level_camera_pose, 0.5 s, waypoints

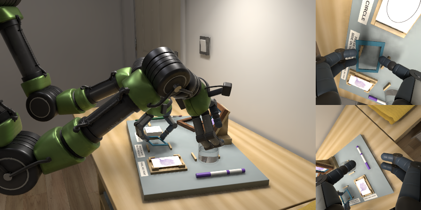R 139 289 659, 48 87 12, -26 27 -93, 54, tips 0 -36 133, 12 35 135, -12 35 135. L -20 413 913, -16 98 -9, 89 18 43, 45, tips 0 30 129, 12 -32 131, -12 -32 131. Base. Camera 1310, -1 30 95, 100 2 0
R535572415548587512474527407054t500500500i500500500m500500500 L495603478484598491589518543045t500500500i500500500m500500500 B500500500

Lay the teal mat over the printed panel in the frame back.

Rm500501501 L498598472496594467573526564030t500491497i500506498m500507498
